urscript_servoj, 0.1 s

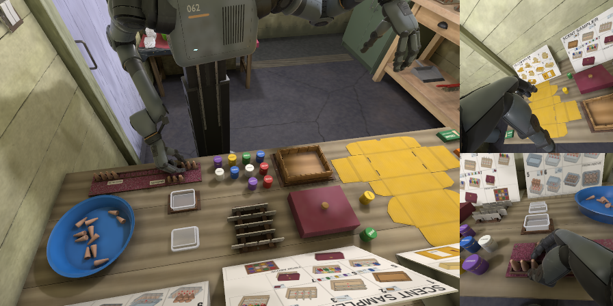R joints -56 24 -15 129 25 -27 42, 262 -217 847, 14 64 -75, 88 -43 -21, 9, tips 16 28 124, 25 64 125, 6 44 75, -13 40 67. L joints -25 60 57 126 -106 92 -167, 371 420 1226, 1 0 -100, -98 -17 -1, 96, tips 17 13 122, 29 -106 123, 6 -107 125, -18 -107 121. Torso joints 786. Base. Camera 796 -207 1551, -59 21 -78, 35 94 -1
servoj([-0.9858, 0.4195, -0.2579, 2.2539, 0.4418, -0.4734, 0.7372]) # right
rq_move(231) # right
set_thumb([0.016, 0.028, 0.124]) # right
set_index([0.025, 0.064, 0.125]) # right
set_middle([0.006, 0.044, 0.075]) # right
set_ring([-0.013, 0.040, 0.067]) # right
servoj([-0.4405, 1.0466, 0.9911, 2.2035, -1.8560, 1.6038, -2.9124]) # left
rq_move(0) # left
set_thumb([0.017, 0.013, 0.122]) # left
set_index([0.029, -0.106, 0.123]) # left
set_middle([0.006, -0.107, 0.125]) # left
set_ring([-0.018, -0.107, 0.121]) # left
set_torso([0.786])
set_base([0.000, 0.000, 0.0000])

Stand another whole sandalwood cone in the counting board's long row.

servoj([-1.0059, 0.4229, -0.2506, 2.2949, 0.4347, -0.4942, 0.7469]) # right
rq_move(232) # right
set_thumb([0.016, 0.029, 0.124]) # right
set_ring([-0.013, 0.041, 0.066]) # right
servoj([-0.4410, 1.0457, 0.9917, 2.2035, -1.8559, 1.6038, -2.9134]) # left
